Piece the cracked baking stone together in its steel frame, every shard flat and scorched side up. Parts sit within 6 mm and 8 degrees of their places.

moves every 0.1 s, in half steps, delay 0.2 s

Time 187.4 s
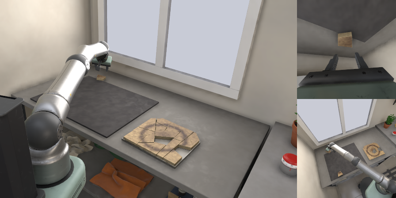C528 R436658639488577562401488496054e431606513

R501504501
hold
hold
R500510503504498501517
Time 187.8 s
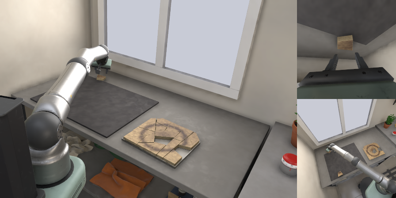C528 R436661640488577563401488496054e432608514

R497520506506494503500
R497530506506494503500
R499534504503496503500
R500526500501498501500
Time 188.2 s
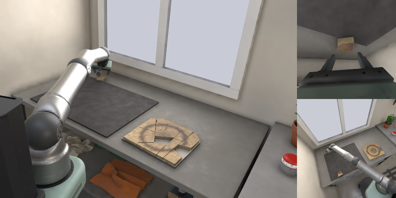C528 R436664641486575565401487493071e432609514

R503518500
R500506500
hold
hold
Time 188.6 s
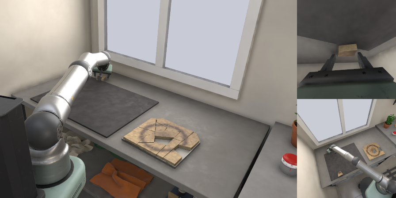C528 R436669641484574566401486492071e433611514

hold
R500500500500500500460
R500500500500500500460
R500500500500500500460
R500500500500500500490
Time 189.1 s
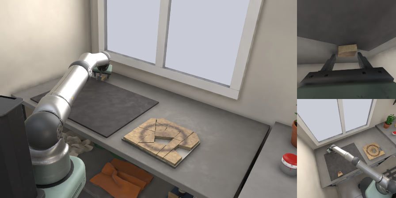C528 R436669641484574566401486492056e433612514

R500500500500500500490
R500500500500500500490
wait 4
R500486500
R501470499
R505452488501498499500
R513444474501494499500
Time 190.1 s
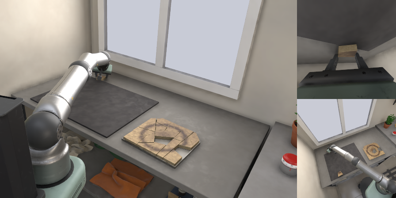C528 R436668641484574565401486492054e433611514

R522452450504488498500
R533470429507482495500
R535482415507478495500
R536492411507476495500
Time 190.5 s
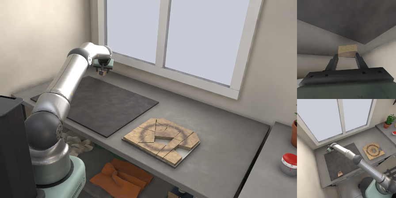C528 R439658635482573566402488487054e435593510

R537498409507476495500
R539502408508476497500
R537504409508476497500
R538510412508476497500e601484435
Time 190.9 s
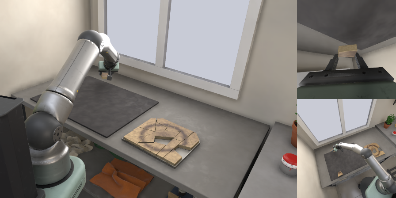C528 R447656616474569567405494470054e451573497

R534520422507478498500e594502442
R530530435506482500500e579516456
R520540458504488501500e556524475
R509542481503494500500
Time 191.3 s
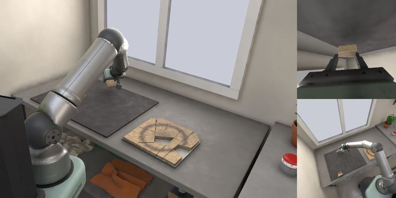C528 R453657599466566567410499455054e472569483

R503536494
R500526497
R501512499
hold
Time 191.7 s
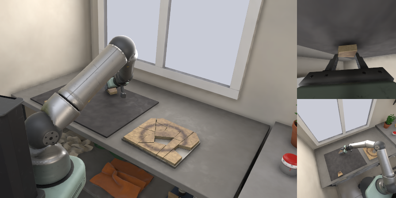C528 R457665592461564566414500449054e481574480

R501502501500500500500
hold
R501502501500500500532
hold
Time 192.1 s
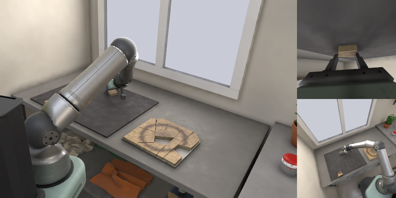C528 R457667591461564566414500449054e481575481

hold
hold
hold
R500488500
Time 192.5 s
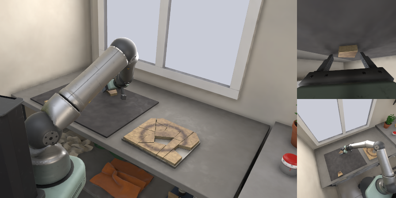C528 R457668591461564566414500449086e481575481

R500472500499498499500
R500470497493486493500
R500476494482472487500
R500484492475464480500
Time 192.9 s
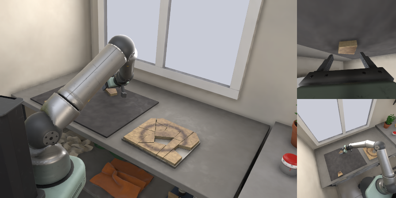C528 R457664591460566564415500447086e480573480

R501490490474458476500
R501498490473456473500
R504502490475454468500
R501502490479454467500
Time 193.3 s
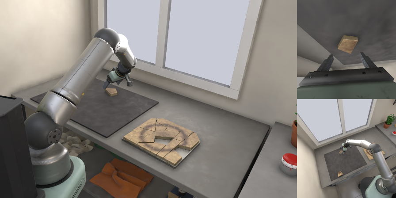C528 R457661589457581539434501425086e466569488

R501502490482454467500
R501502490484456464500
R501502490487456464500
R501504490492458465500
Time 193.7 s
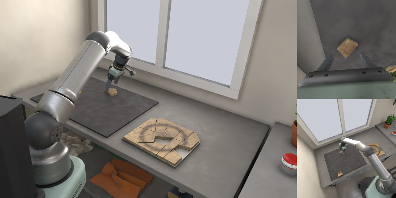C528 R458661587470595512464501407086e456575496

R502508491494462468500
R501514493496470475500
R501524496498478482500
R500528497500486489500
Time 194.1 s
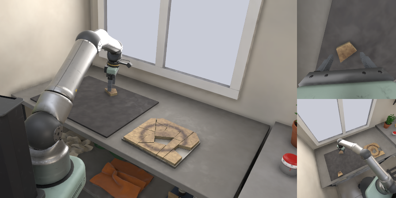C528 R458662585491600501491500400086e447576500

R499524499
R500514500
hold
hold
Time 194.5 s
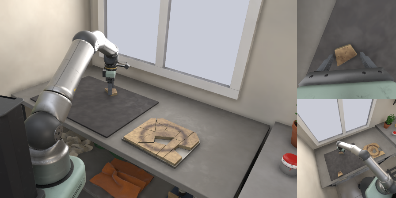C528 R458667585500600500502500400086e444576501

R500498500500500500460
R500500500500500500460
R500500500500500500460
R500500500500500500490
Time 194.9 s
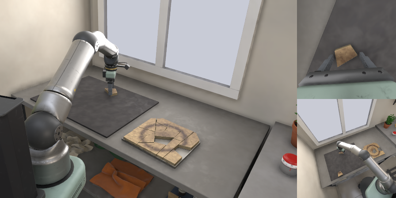C528 R458667585500600500502500400071e444577501

R500500500500500500490
R500488500500500500490
R500472500500502500500
R509458484500510500500
R523454464500522500500
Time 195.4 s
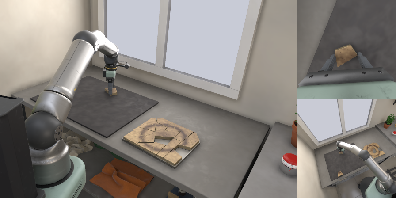C528 R458666585500600500502500400071e444576501

R540462439500536500500
R551476422500546500500e516436447
R556488413500552500500
R556494410499552501500
